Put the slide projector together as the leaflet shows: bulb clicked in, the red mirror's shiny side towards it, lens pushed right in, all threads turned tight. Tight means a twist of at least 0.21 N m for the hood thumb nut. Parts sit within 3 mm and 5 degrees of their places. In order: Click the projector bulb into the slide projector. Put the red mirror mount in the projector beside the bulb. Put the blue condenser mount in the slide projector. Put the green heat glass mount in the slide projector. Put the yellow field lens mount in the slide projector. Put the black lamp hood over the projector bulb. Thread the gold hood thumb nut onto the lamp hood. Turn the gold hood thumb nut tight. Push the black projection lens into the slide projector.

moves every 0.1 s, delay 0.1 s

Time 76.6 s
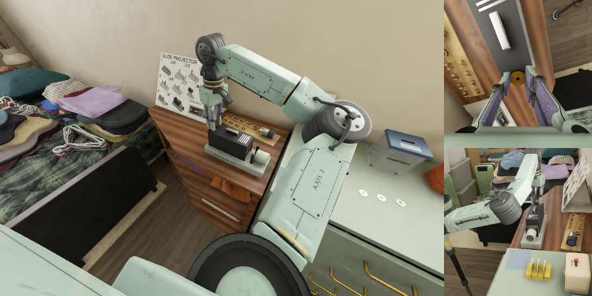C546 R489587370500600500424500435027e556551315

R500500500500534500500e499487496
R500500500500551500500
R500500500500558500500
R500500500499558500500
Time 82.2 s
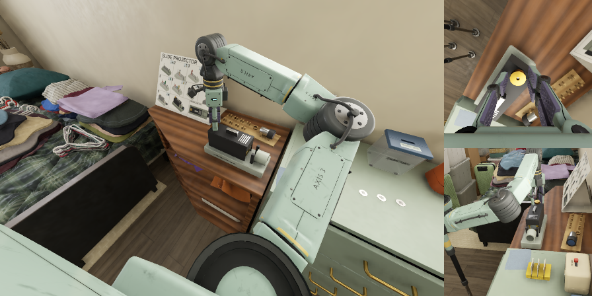C546 R489587370500600500483500599038e556549314

R500500500500443500500e500498499
R500500500500442500500e500499500
R500500500500443500500e500498499
R500500500500442500500
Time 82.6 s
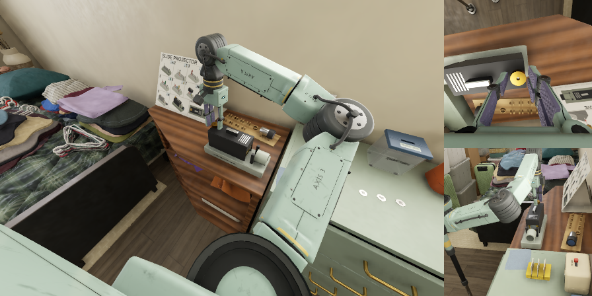C546 R489588370500600500416500555038e556550314

R500500500500443500500e500505502
R500500500500442500500e500499500
R500500500500444500500
R500500500500447500500
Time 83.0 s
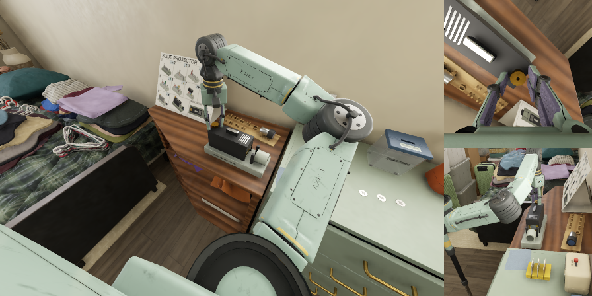C546 R489588370500600500403500476038e556550314

R500501500500466500500
R500500500
R500500500500498500500
R500500500500500500462
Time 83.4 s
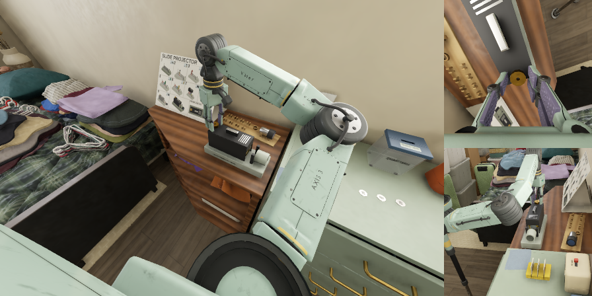C546 R489588370500600500420500439038e556553315

hold
hold
hold
hold
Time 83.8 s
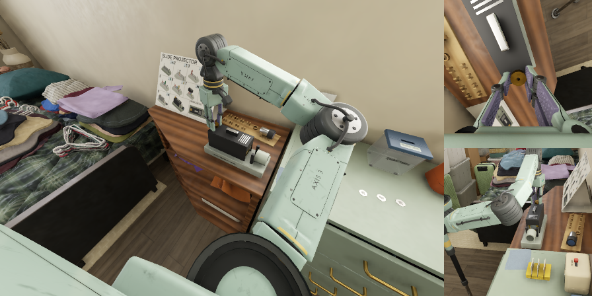C546 R489588370500600500420500439028e556553315

hold
R499500500500504500500
R499500500500523500500e500490496
R499500500500544500500
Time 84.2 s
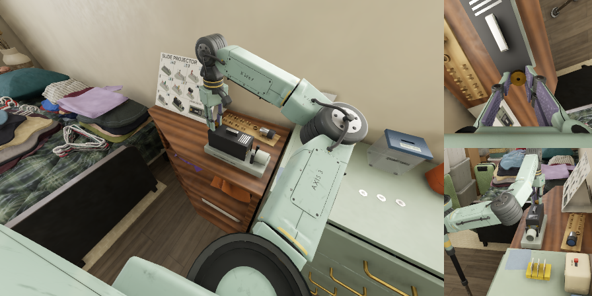C546 R489588370500600500417500444027e556552315

R499500500500555500500
R499500500500557500500
R499500500500557500500
R499500500500557500500
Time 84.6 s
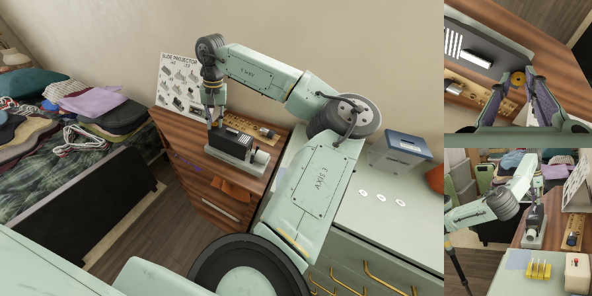C546 R489588370500600500402500518027e556546313

R499500500500557500500
R500500501500558500500e499494497
R500500501500558500500
R500500501500558500500e500500500
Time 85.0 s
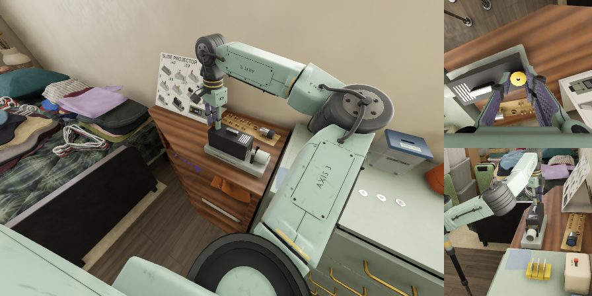C546 R489587370500600500446500584027e555541311

R500500501500558500500e500501501
R500500501500558500500e500499500
R500500501500558500500e500500500
R500500501500557500500e500500500
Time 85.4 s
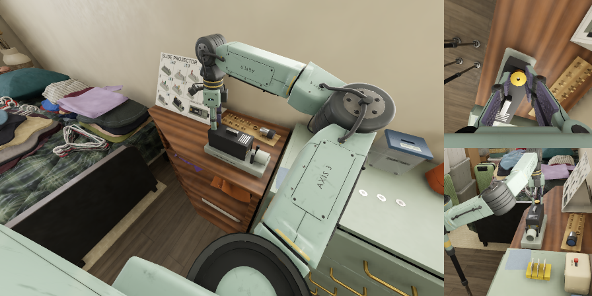C546 R488588370500600500525500597027e555540310

R500500501500558500500e500502501
R500500500500557500500e500498499
R501500500500559500500e500502501
R501500500500559500500e500499500
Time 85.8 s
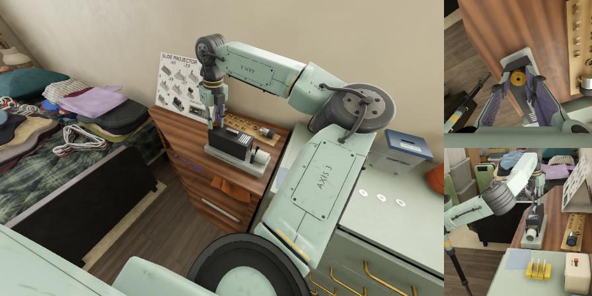C546 R488588370500600500588500547027e555540310

R501500500500558500500e500500500
R500500500500557500500e500499500
R500500500500557500500e500502501
R500500500500558500500e500501500
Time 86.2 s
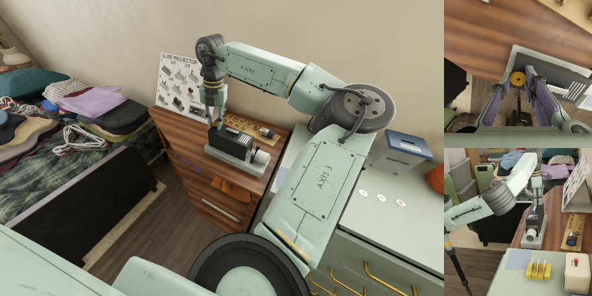C546 R488588370500600500594500467027e555541310

R500500499500558500500e500498499
R500500499500558500500e500500500
R500500499500557500500
R500500499500558500500e500501500
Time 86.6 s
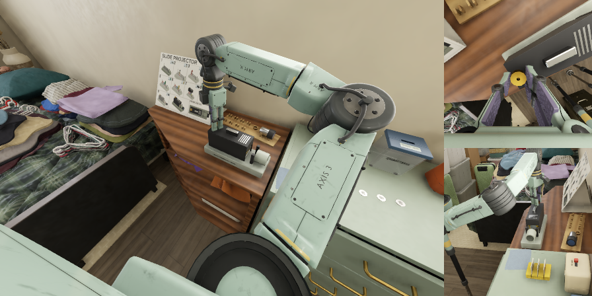C546 R489588370500600500538500408027e555540310

R500500499500557500500e500500500
R500500499500554501500
R500500499500535501500
R500500499500514500500
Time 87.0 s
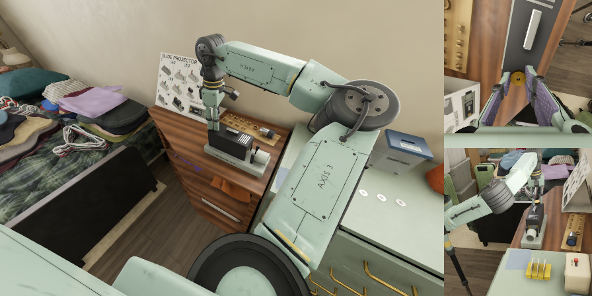C546 R489588370500600500463500407027e555539309

hold
hold
R499500500500499500511
hold
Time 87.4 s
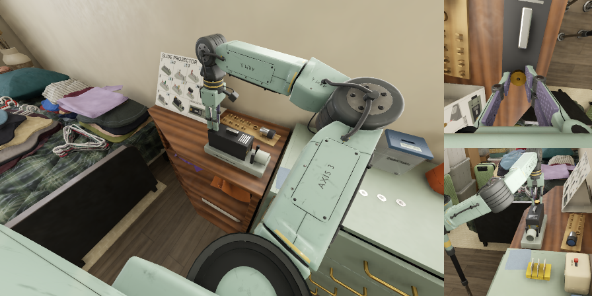C546 R489588370500600500458500409027e555537309

hold
R500500500
R500500500500496500500
R500500500500477500500
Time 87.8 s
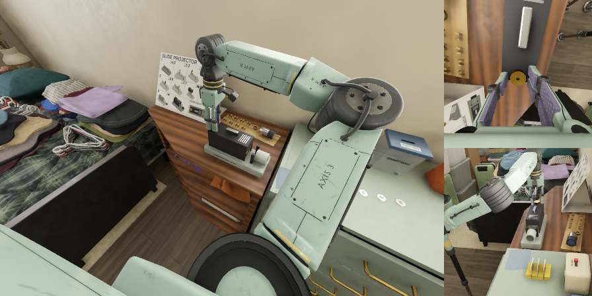C546 R489588370500600500459500409039e555537309

R500500500500456500500
R500500500500446500500
R500500500500444500500e502519509
R500500500500442499500
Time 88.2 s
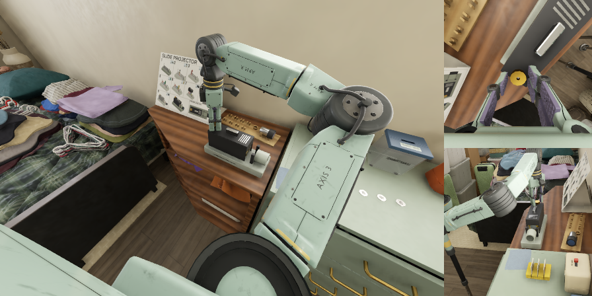C546 R489588370500600500518500402038e556542311

R500500500500442499500
R500500500500443500500
R500500500500443500500e501508503
R500500500500443500500e500502501
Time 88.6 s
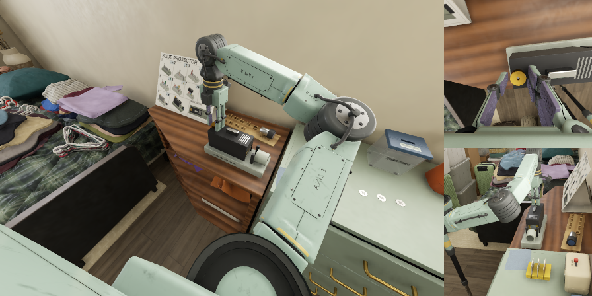C546 R489588370500600500585500447038e556549314

R500500500500443500500
R500500500500443500500e500498499
R500501500500442500500
R500500499500442500500e500500500
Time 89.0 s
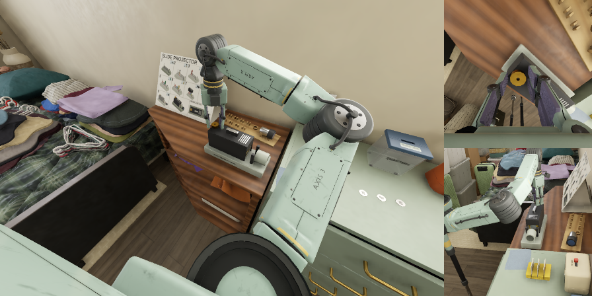C546 R489588370500600500597500526038e556550314

R500500500500443500500e500498499
R500500500500443500500
R500500500500443500500e500498499
R500500500500443500500e500497499
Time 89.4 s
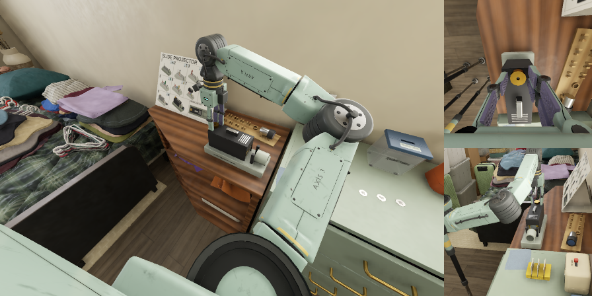C546 R488588370500600500546500589039e556550314

R501500500500444500500
R500500500500442500500e500499499
R500501500500443500500
R500499500500443500500e500500500
